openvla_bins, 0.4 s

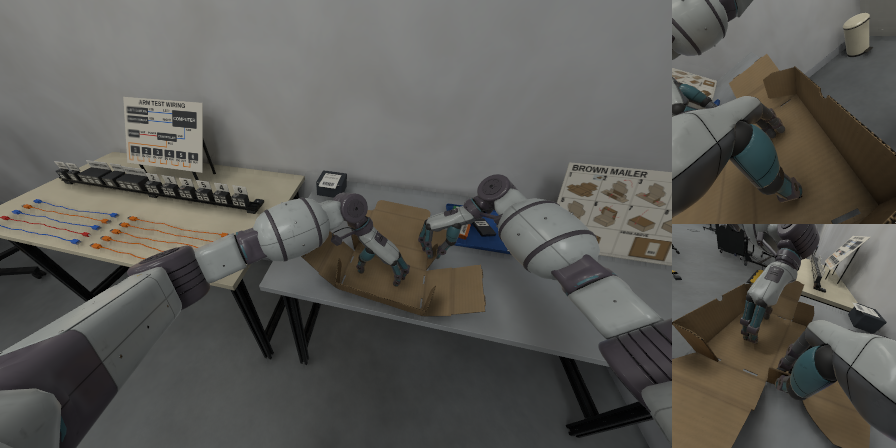R 318 93 789, -8 88 46, -94 -22 26, 0, tips 22 48 153, 30 66 155, 6 67 154. L 137 161 775, 1 75 66, -93 -24 28, 95, tips 21 -1 153, 30 -115 155, 6 -116 154. Base. Camera 656, 0 -75 -66

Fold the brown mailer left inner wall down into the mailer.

116 136 114 151 143 118 1 128 128 128 128 128 128 128 128 128 128 128 128 128 128 128 211 128 128 128 128 128 128 128 128 128 128 128 128
